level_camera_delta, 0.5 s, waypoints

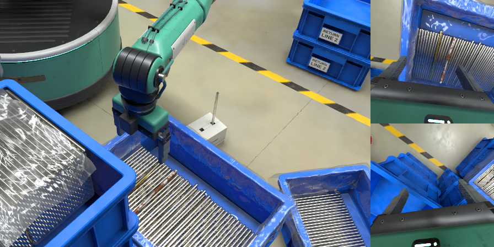R -385 511 567, 0 100 0, 99 0 12, 110. L -56 675 543, 0 100 1, 79 0 -61, 110. Camera 977, 4 74 67, 100 -6 0

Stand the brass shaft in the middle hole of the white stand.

R500500500500500500500 L505525490500500500456
